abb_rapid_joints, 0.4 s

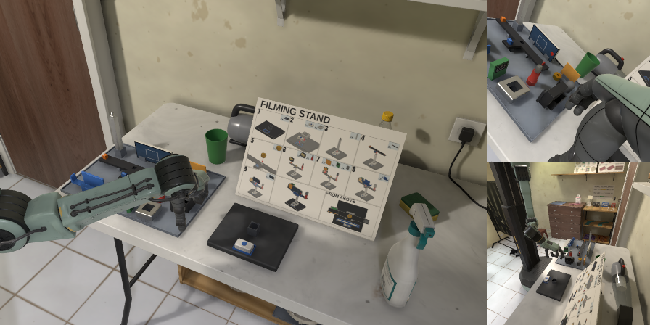R joints 48 14 93 36 -92 -64, 509 -278 101, 2 3 -100, 92 39 3, 86, tips 20 4 148, 31 109 150, 8 109 150, -13 48 79. Torso joints 673. Camera -86 -783 862, 68 39 -62, 51 -86 2
MoveAbsJ [47.6,14.1,93.0,36.3,-92.4,-63.8], vmax, fine, tool0;
g_MoveTo 85.7;
Set_thumb [19.8,3.8,148.2];
Set_index [30.9,108.7,149.7];
Set_middle [8.1,108.5,149.6];
Set_ring [-13.4,48.5,79.3];
Set_torso [673.3];

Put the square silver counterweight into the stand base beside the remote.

MoveAbsJ [39.4,6.8,102.9,35.9,-95.4,-63.7], vmax, fine, tool0;
g_MoveTo 86.2;
Set_thumb [19.9,3.5,148.2];
Set_index [30.8,109.6,149.6];
Set_middle [8.1,108.3,149.6];
Set_ring [-13.9,48.0,79.0];
